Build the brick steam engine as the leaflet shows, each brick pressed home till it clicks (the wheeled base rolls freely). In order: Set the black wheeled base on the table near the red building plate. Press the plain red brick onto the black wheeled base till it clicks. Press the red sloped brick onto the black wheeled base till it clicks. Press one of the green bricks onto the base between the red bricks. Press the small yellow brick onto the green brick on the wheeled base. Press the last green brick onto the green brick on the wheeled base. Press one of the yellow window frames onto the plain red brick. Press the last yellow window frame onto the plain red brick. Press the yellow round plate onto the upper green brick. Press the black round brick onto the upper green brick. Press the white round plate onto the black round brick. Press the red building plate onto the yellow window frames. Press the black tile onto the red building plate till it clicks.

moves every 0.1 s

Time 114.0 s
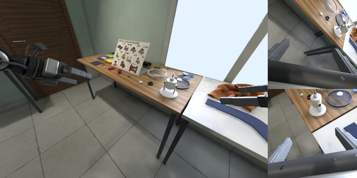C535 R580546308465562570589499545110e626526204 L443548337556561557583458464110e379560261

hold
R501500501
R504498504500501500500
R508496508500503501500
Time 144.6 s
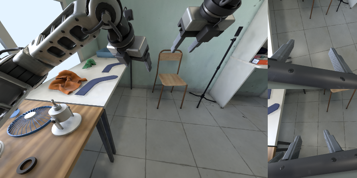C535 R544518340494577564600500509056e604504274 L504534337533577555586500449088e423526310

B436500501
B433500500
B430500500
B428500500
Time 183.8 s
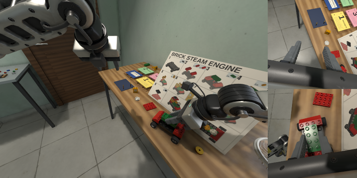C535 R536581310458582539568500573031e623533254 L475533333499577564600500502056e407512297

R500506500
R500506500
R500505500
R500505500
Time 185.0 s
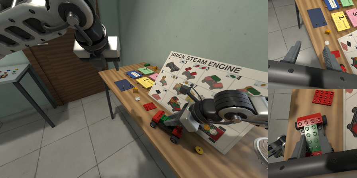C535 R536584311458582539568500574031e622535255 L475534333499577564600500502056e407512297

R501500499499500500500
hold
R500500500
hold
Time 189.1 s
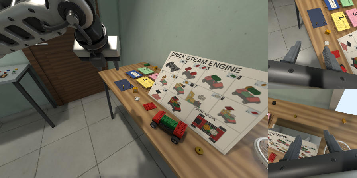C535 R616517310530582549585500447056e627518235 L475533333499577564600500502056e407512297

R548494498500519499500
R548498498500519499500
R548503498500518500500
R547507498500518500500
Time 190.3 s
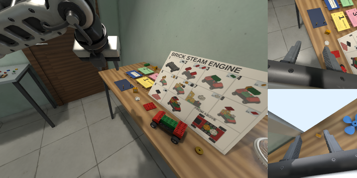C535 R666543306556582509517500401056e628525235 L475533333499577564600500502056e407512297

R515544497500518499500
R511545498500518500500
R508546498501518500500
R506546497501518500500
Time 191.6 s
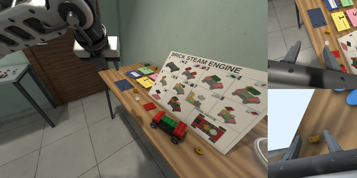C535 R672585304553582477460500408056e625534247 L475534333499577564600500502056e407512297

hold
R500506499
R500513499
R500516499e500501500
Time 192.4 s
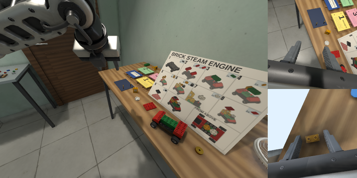C535 R671593303553582477460500408056e625535247 L475533333499577564600500502056e407512297

hold
hold
R500500500500500500465
hold
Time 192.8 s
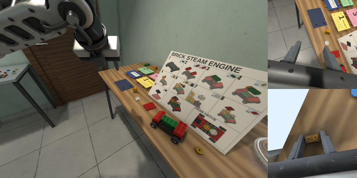C535 R671593303553582477460500408031e625535247 L475533333499577564600500502056e407512297

hold
hold
R500498500
R500490500500499500500
R500480501500497500500
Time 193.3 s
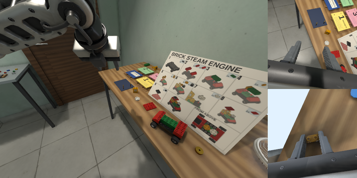C535 R671591303553582477461500408031e625534247 L475533333499577564600500502056e407512297

R499471501500494500500
R499465501500491500500
R496458502500488500500
R494453503500486500500
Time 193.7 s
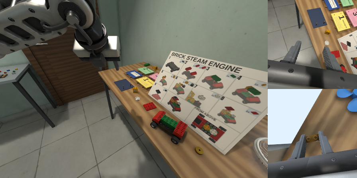C535 R670576304555582485473500404031e627531241 L475533333499577564600500502056e407512297

R490450504500485500500
R486450504500485500500
R481452504499486500500
R477454505499486500500
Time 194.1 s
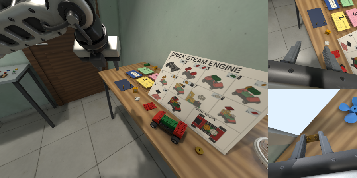C535 R664555306557582497495500400031e628527237 L475533333499577564600500502056e407512297

R472457507500485500500
R468460507500485500500
R464463507500485500500e498488502
R461467507500485501500e497486505
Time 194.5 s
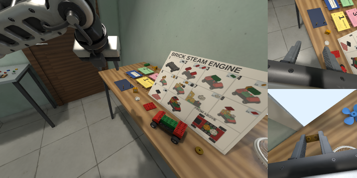C535 R651537308557582510518500402031e627523238 L475533333499577564600500502056e407512297

R458471507500485501500
R455475508500485500500
R453478508500485500500e494484509
R452480508500486500500e493481509
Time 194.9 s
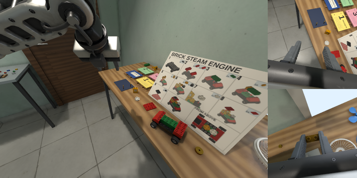C535 R631525312553582523540500408031e625517241 L475533333499577564600500502056e407512297

R450483508500486500500e492481510
R449487509499485501500e491481510
R448490509500485501500e490477507
R448492508500485500500e488474505
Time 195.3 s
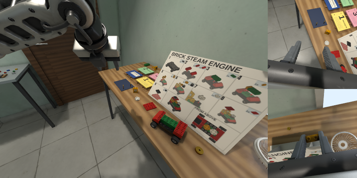C535 R609519315547582534559500419031e621508245 L475533333499577564600500502056e407512297

R447494508500485500500e486472504
R447497509500485501500e485475506
R447499508500485501500e485480510
R447501508500484501500
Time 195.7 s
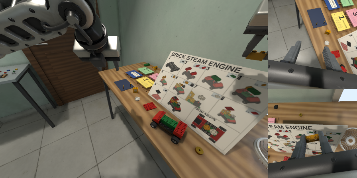C535 R586518319538582543576500434031e615497248 L475533333499577564600500502056e407512297

R447503508500484500500
R447507508500485500500
R448511508500485501500
R450515507500485501500e484494518
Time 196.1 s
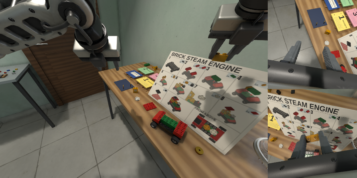C535 R563520322527582551589500454031e607493257 L475533333499577564600500502056e407512297

R457520506500486500500e486497516
R465524505500488500500e491502514
R478525503500490501500
R488523501500492501500
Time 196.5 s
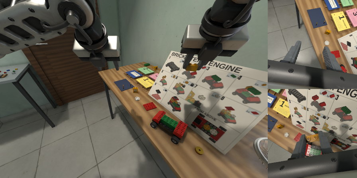C535 R548530324517582555596500470031e603494263 L475533333499577564600500502056e407512297

R495514500500495500500e504510505
hold
hold
hold
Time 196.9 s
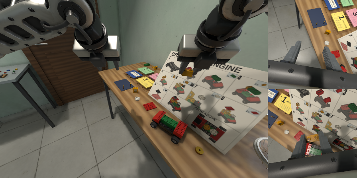C535 R546533324514582555597500475031e604496264 L475533333499577564600500502056e407512297

hold
R501500501
hold
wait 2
B497500505
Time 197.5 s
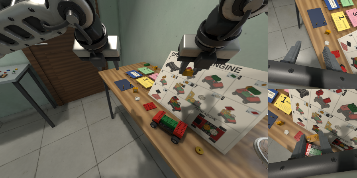C535 R547533325515582555597500475031e604496264 L475533333499577564600500502056e407512297

B490500517
B480499533
R499499499 B470499549
R499499500 L499499499 B463498560
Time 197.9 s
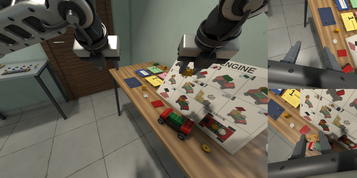C535 R547533325515582555597500475031e605496264 L475533333499577564600500502056e409512301

R498499500 L498499499 B460498566
B461498565
B464498560
B471498549
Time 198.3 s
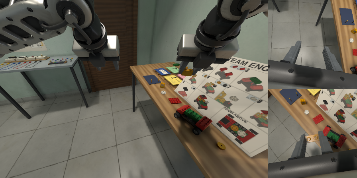C535 R546533325515582555597500475031e605496265 L475533333499577564600500502056e408512300

R501500500 B480499535
L501501501 B490500517
R501501501 L501501501 B500500505
R502501500 L502501501 B508500502
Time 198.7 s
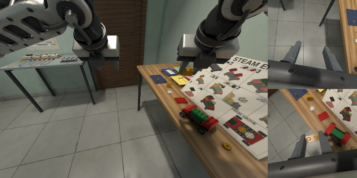C534 R547533325515582556597500475031e604496264 L475533333499577564600500502056e406512296

B515500505
B521500509
B528500512
B534500514
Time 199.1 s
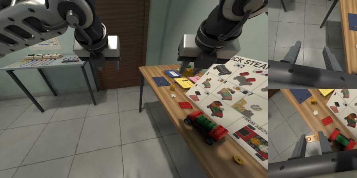C535 R547533325515582556597500475031e604496262 L475533333499577564600500502056e407512295

B540501517
B545501519
B550501522
R500500501 B554501524
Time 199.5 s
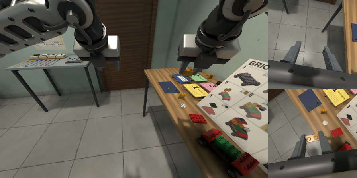C535 R547533325515582555597500475031e604496261 L475533333499577564600500502056e407512295

B559501525
L499500500 B563502526
B566502528
B569502530
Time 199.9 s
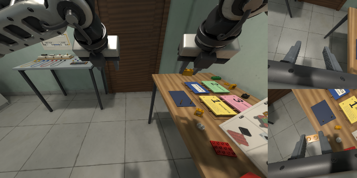C535 R547533325515582555597500475031e604496260 L475533333499577564600500502056e407512294

B571502531
B572502531
R499500500 B572502531
B572502531
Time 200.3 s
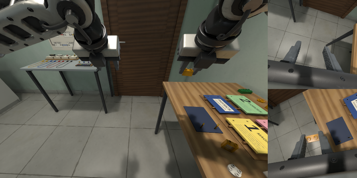C535 R547533325515582555597500475031e604496259 L475533333499577564600500502056e407512294

B572502531
B571502530
B569502529
B567502528
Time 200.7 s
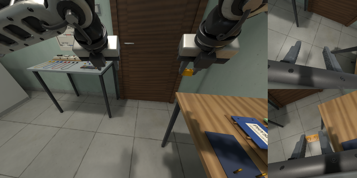C535 R547533325515582555597500475031e604496260 L475533333499577564600500502056e407512294

B564502527
B560501526
B556501524
B552501522
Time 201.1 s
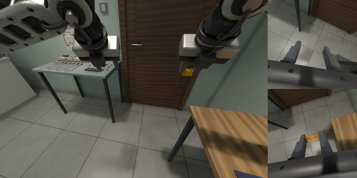C535 R547533325515582555597500475031e604496261 L475533333499577564600500502056e407512294

L500500500 B547501520
B541501518
R501500499 B535500515
B529500513
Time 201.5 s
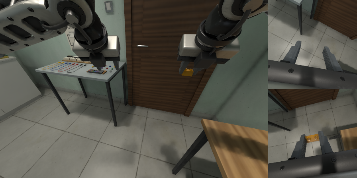C535 R547533325515582555597500475031e604496262 L475533333499577564600500502056e407512295

B522500510
B516500507
B510500504
B504500501
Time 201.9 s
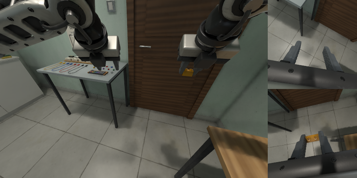C535 R547533325515582555597500475031e604496264 L475533333499577564600500502056e407512296

B500500497
B499500492
B500500487
B500500481
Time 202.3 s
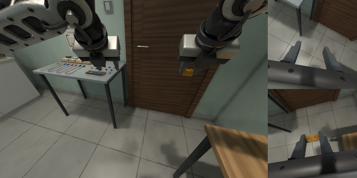C535 R547533325515582555597500475031e604496265 L475533333499577564600500502056e406512296

B500500476
L501500500 B500500472
B500500468
R501500500 B500500463
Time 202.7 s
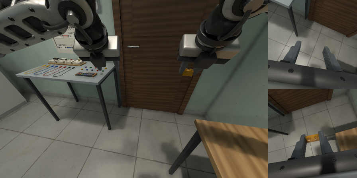C535 R547533325515582555597500475031e603496266 L475533333499577564600500502056e406512295

B500500458
L501500500 B501500454
B500500450
R500500500 B500500445
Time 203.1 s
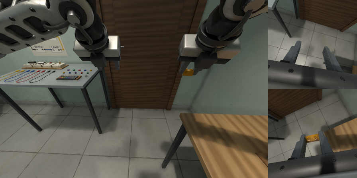C535 R547533325515582555597500475031e603496266 L475533333499577564600500502056e405512295

B500500441
B500500438
B500500435
B500500431
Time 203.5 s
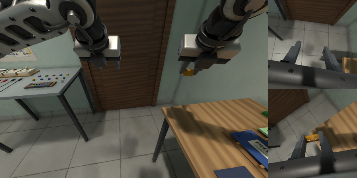C535 R547533325515582556597500475031e603496267 L475533333499577564600500502056e405512294

B500500428
B500500426
B500500424
L501500500 B500500421
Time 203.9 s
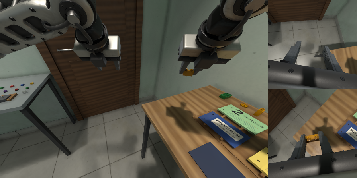C535 R547533325515582555597500475031e603496267 L475533333499577564600500502056e405512294

R501500500 B500500419
B500500417
B500500416
B500500415
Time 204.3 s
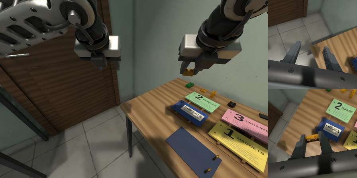C535 R547533325515582555597500475031e603496268 L476533333499577564600500502056e405512294

B500500414
B500500413
B500500413
B500500414
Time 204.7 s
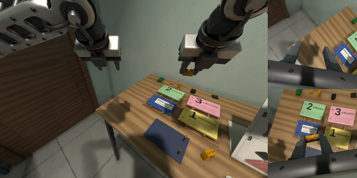C535 R547533325514582556597500475031e603496268 L476533333499577564600500502056e405512294

B500500414
B500500415
B500500416
B500500417
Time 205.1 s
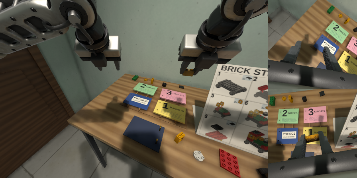C535 R547533325514582556597500475031e603496267 L476533333499577564600500502056e405512294

B500500418
B500500420
B500500422
B500500425
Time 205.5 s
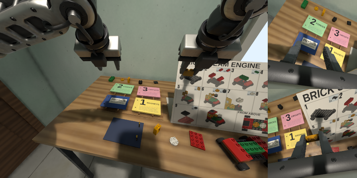C535 R547533325514582556597500475031e603496267 L476533333499577564600500502056e405512294

B500500427
B500500430
B500500433
B500500437
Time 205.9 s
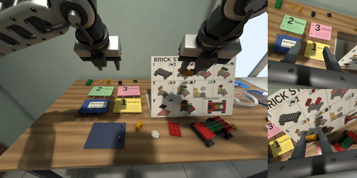C535 R547533325514582556597500475031e603496267 L476533333499577564600500502056e405512295

L499500500 B500500440
R499500500 B500500444
B500500448
B500500452
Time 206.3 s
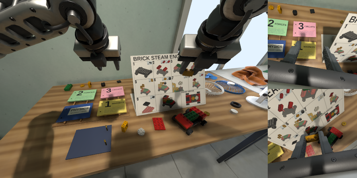C535 R547533325515582556597500475031e603496266 L475533333499577564600500502056e406512295

B500500456
B500500461
B500500466
B500500470
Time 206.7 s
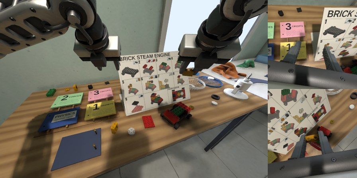C535 R547533325515582555597500475031e604496265 L475533333499577564600500502056e406512296

L499500500 B500500475
B500500480
R499500500 B500500485
B500500490
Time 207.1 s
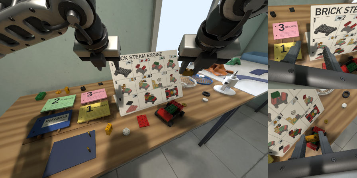C535 R547533325515582555597500475031e604496265 L475533333499577564600500502056e406512296

B500500495
hold
hold
R501507502500503500500 L492502504500499500500e492498494
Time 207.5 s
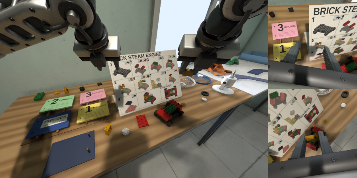C535 R547534325515582555597500474031e604496264 L475533334499577564600500502056e407512297

R502516503500507500500 L482505509e484498488
R501524505500511500500 L473507513500498500500e476504485
R502529506500513500500 L467509515500497500500
R503534507500515500500 L459511518499497500500
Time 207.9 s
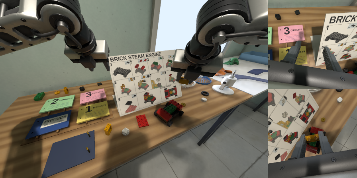C535 R548545327524582552591500458031e601498269 L462537339496577564600500506056e398513291

R503536507500516500500 L454512520499497500500
R502537507500516500500 L451513520500496500500
R502538507500516500500 L451514518500496500500
R503538507500516500500 L450514517500496500500
